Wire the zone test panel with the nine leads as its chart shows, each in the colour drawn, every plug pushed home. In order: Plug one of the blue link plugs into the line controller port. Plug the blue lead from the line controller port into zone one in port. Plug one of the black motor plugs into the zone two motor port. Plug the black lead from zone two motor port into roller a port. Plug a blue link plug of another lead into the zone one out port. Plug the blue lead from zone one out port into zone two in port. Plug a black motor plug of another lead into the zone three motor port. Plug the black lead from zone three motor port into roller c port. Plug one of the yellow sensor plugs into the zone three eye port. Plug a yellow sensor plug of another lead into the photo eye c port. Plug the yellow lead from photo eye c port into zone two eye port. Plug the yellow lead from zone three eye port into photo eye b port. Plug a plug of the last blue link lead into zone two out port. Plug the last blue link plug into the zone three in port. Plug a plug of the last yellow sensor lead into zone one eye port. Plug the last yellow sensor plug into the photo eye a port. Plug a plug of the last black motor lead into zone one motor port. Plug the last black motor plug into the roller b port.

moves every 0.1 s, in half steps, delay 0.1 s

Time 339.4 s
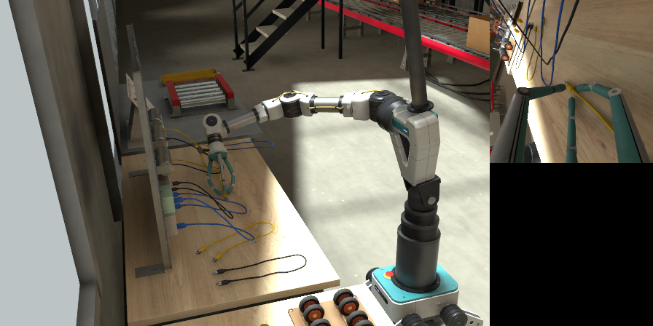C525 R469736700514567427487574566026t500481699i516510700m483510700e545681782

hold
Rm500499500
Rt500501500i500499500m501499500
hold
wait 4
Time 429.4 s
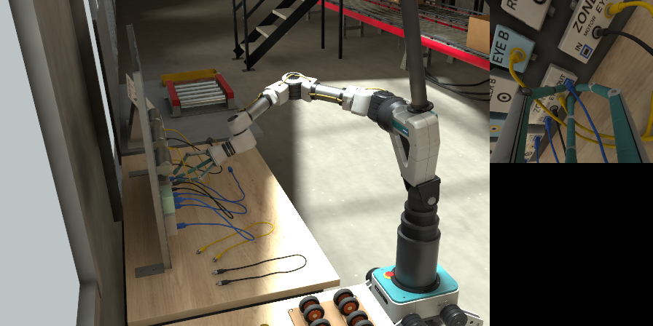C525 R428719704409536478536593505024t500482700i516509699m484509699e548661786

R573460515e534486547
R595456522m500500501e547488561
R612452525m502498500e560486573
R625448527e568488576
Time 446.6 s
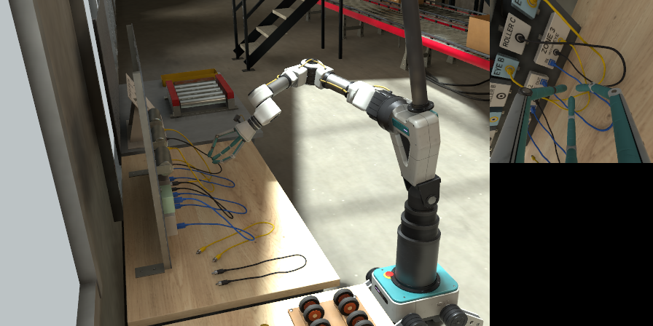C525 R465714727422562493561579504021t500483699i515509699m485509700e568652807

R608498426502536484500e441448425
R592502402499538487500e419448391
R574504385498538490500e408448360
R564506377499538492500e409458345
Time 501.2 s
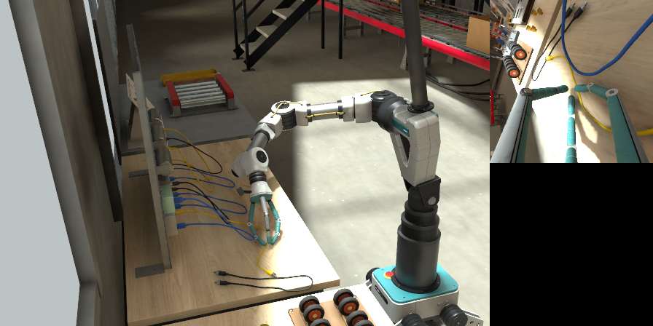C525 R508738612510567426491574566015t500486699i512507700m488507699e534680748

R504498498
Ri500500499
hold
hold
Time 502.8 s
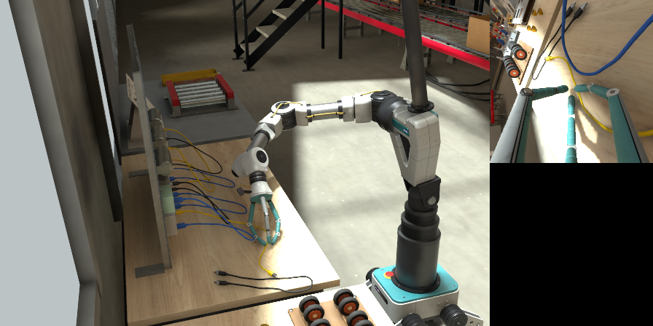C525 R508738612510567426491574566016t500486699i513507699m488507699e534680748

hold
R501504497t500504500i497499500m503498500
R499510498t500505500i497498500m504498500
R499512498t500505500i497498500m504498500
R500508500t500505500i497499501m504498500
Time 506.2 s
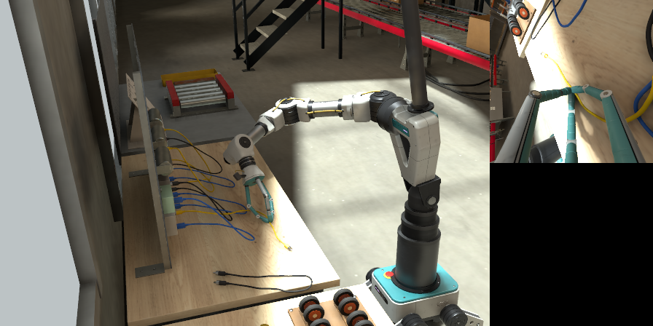C525 R510739648530569434471572563000t500496701i506502700m496503701e539684770

hold
hold
hold
hold
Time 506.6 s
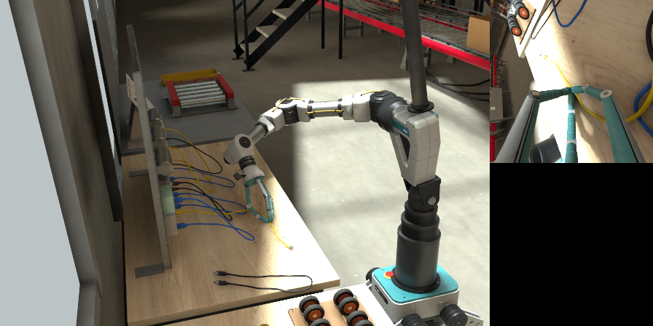C525 R510739648530569434471572563000t500496701i506502700m496503701e539684770

hold
hold
hold
hold
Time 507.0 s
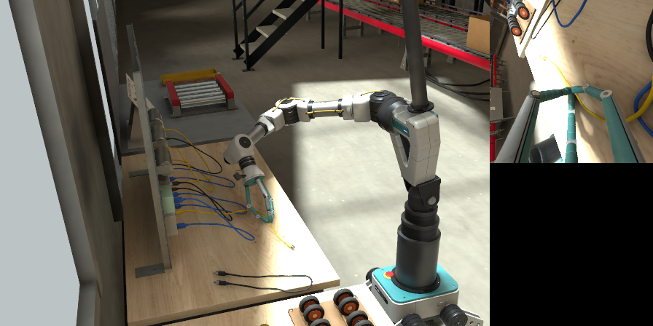C525 R510739648530569434471572563000t500496701i506502700m496503701e539684770

hold
hold
hold
hold
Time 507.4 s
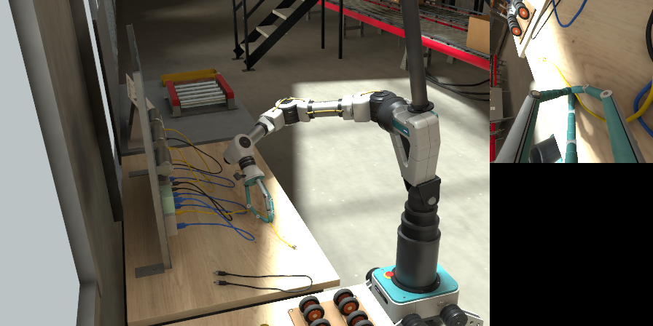C525 R510739648530569434471572563000t500496701i506502700m496503701e539684770

hold
hold
hold
hold
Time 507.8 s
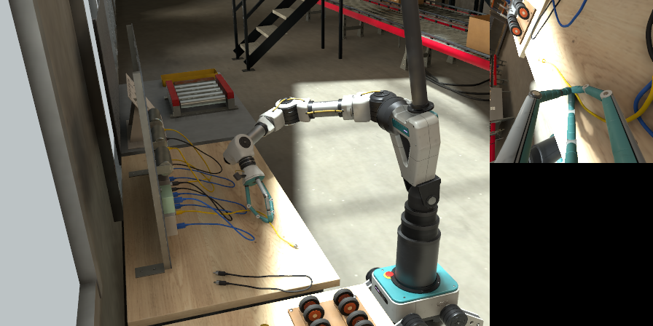C525 R510739648530569434471572563000t500496701i506502700m496503701e539684770

hold
hold
hold
hold
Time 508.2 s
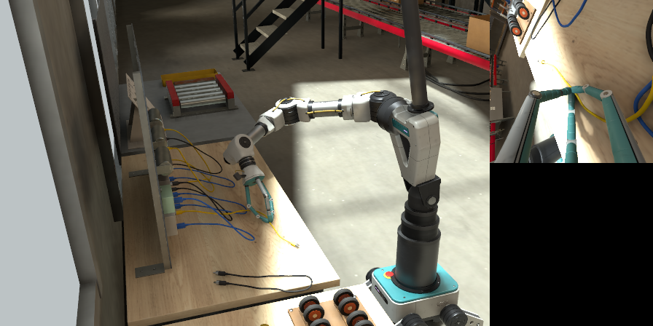C525 R510739648530569434471572563000t500496701i506502700m496503701e539684770

hold
hold
hold
hold
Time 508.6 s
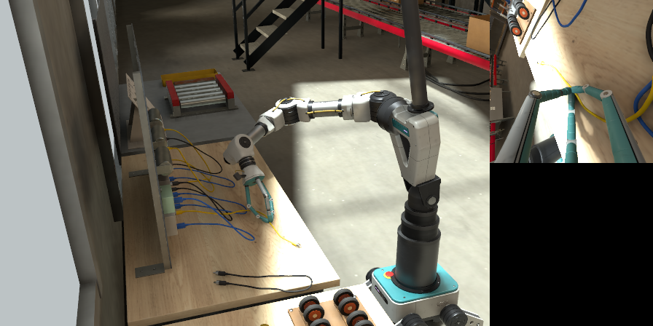C525 R510739648530569434471572563000t500496701i506502700m496503701e539684770

hold
hold
hold
hold
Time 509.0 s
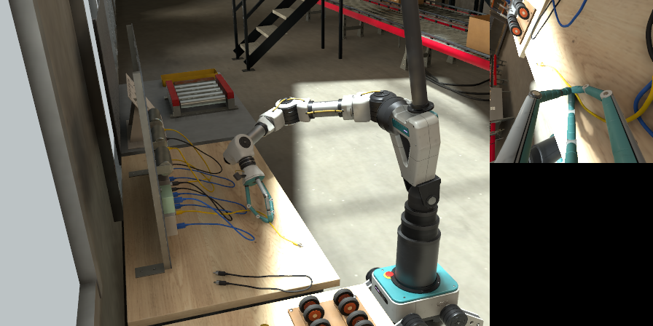C525 R510739648530569434471572563000t500496701i506502700m496503701e539684770

hold
hold
hold
hold
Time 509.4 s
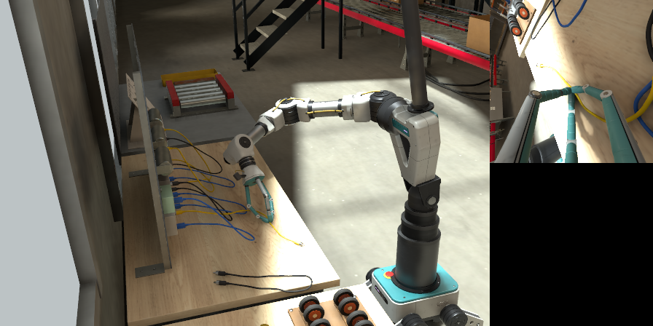C525 R510739648530569434471572563000t500496701i506502700m496503701e539684770

hold
hold
hold
hold
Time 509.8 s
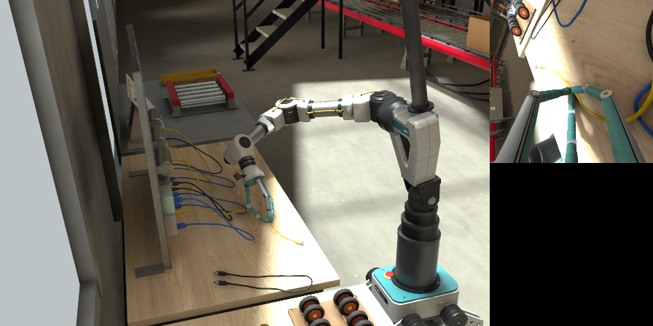C525 R510739648530569434471572563000t500496701i506502700m496503701e539684770

hold
hold
hold
hold
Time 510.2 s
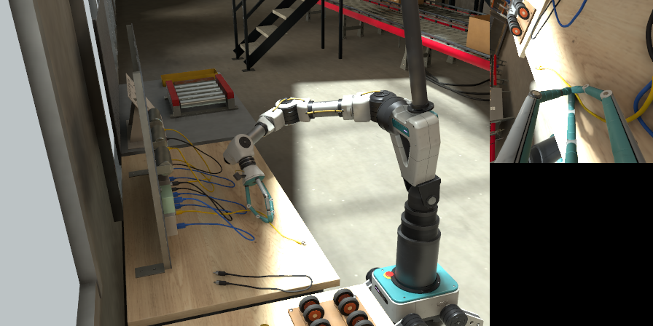C525 R510739648530569434471572563000t500496701i506502700m496503701e539684770

hold
hold
hold
hold
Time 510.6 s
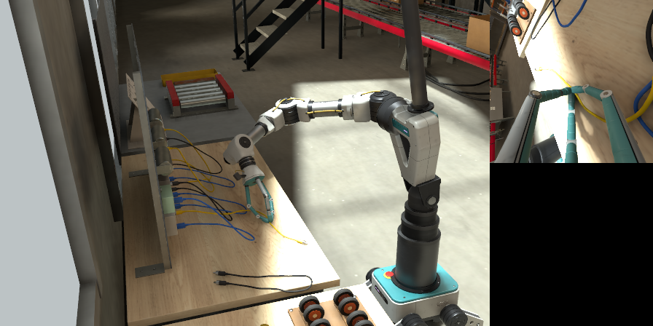C525 R510739648530569434471572563000t500496701i506502700m496503701e539684770

hold
hold
hold
hold
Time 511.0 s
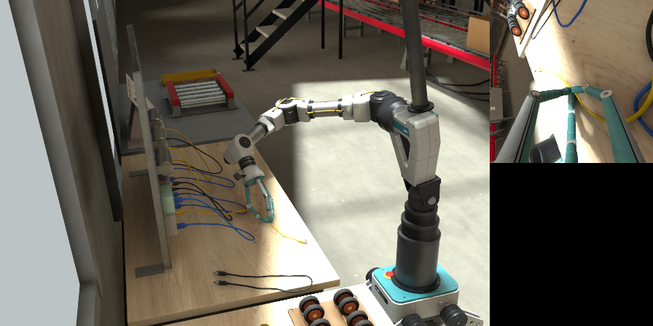C525 R510739648530569434471572563000t500496701i506502700m496503701e539684770

hold
hold
hold
hold
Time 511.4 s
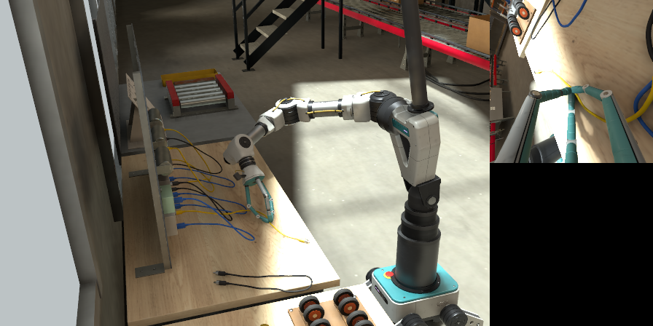C525 R510739648530569434471572563000t500496701i506502700m496503701e539684770

hold
hold
hold
hold
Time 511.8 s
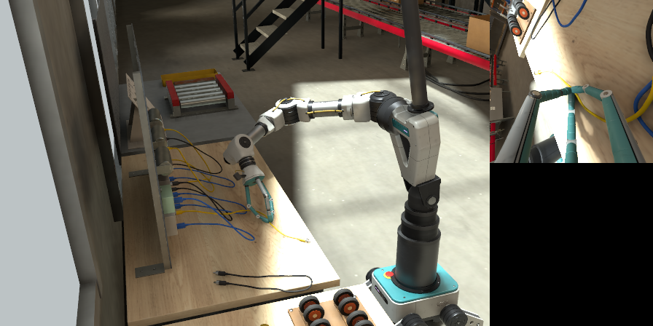C525 R510739648530569434471572563000t500496701i506502700m496503701e539684770

hold
hold
hold
hold
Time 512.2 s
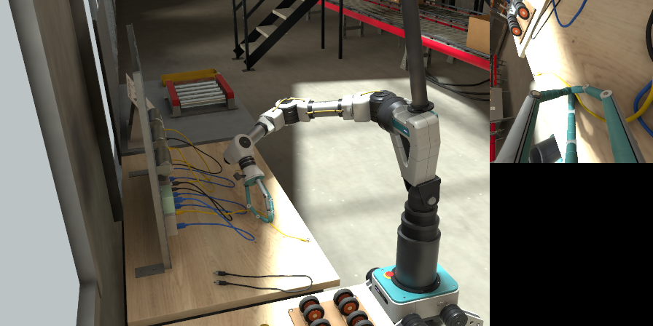C525 R510739648530569434471572563000t500496701i506502700m496503701e539684770

hold
hold
hold
hold
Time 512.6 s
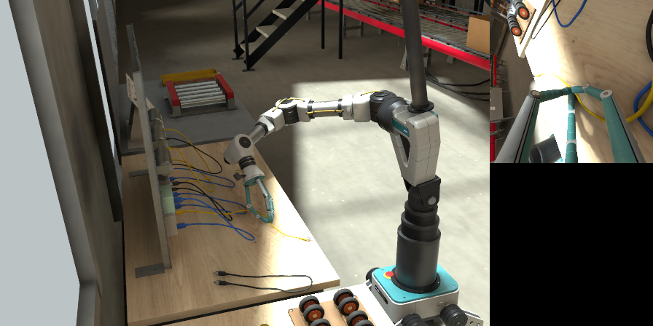C525 R510739648530569434471572563000t500496701i506502700m496503701e539684770

hold
hold
R498502496502508499500
R496502495502514499500e505492511
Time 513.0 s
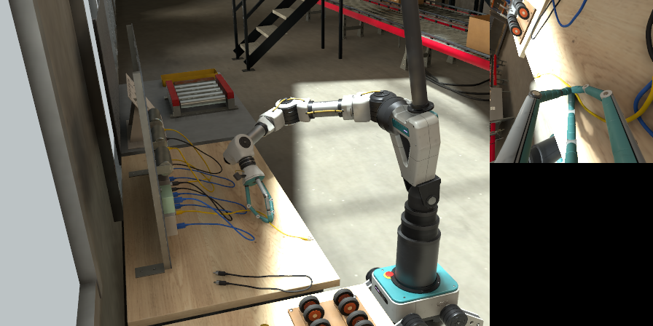C525 R510739648530569434471572563000t500496701i506502700m496503701e540684770

R493502494500526500500
R491502493501534502500
R490502491501540502500
R487502490501544502500
